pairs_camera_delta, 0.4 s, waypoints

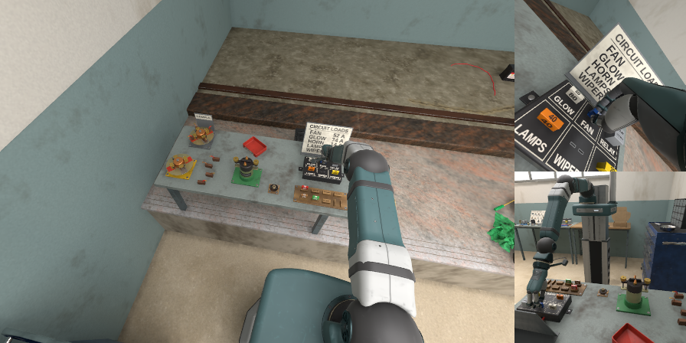R 334 -55 1151, 7 52 85, 12 -85 51, 1, tips 15 39 123, 20 55 124, 3 55 125. Base. Camera 974, 0 -57 -82

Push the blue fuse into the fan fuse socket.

position x=+0 y=-2 z=-2 rotation rx=+0.1 ry=+0.0 rz=+0.0 grip=+1 thumb thumb_x=+0 thumb_y=-2 thumb_z=+0 index index_x=+0 index_y=+2 index_z=+0 middle middle_x=+0 middle_y=+2 middle_z=+0 | base forward=+0 left=+0 turn_left=+0.0
